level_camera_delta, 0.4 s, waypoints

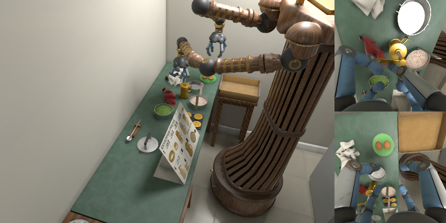R 404 938 1857, 0 100 0, 38 0 -93, 83, tips 0 -51 179, 51 0 179, 0 51 179, -51 0 179. L 115 1042 1655, 1 100 -1, 85 -1 52, 15, tips 0 0 178, 35 0 132, 0 -34 132, -34 0 132. Base. Camera 1246, 1 65 76, 100 -1 0

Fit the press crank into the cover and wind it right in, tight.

R501500501500500500499i500500500m501500500r500500500 L544503557501504501500t500501500i500500500m500500500r501500501 B500500500
